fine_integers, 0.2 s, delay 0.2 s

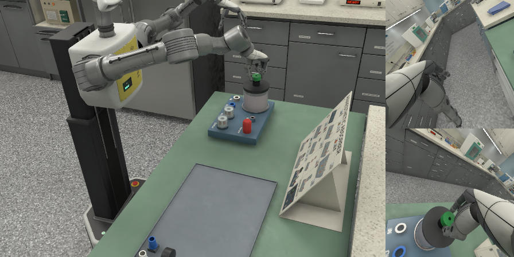R 635 180 193, -1 0 -100, 73 69 -1, 19, tips 15 27 134, 16 76 136, 7 48 68, -11 45 61. L 444 540 274, -1 -1 -100, -93 -36 1, 104, tips 9 10 133, 25 -112 135, 7 -113 135, -11 -113 131. Base. Camera 888 -1304 954, -29 77 -56, 95 31 -7
63512,18032,19293,-12374,-28778,121,1855,1476,2728,13387,1611,7618,13550,712,4787,6827,-1056,4544,6086,44360,54012,27425,25846,-17715,-26,10370,877,991,13309,2491,-11246,13485,652,-11257,13531,-1135,-11325,13129,0,0,0

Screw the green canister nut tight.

63437,18076,19303,-22927,-21362,69,383,1574,4016,13088,1802,6084,13179,712,4836,6775,-1105,4647,6027,44328,53992,27453,25855,-17723,-24,10370,877,990,13309,2491,-11246,13485,653,-11256,13531,-1135,-11324,13128,-6,-7,-1
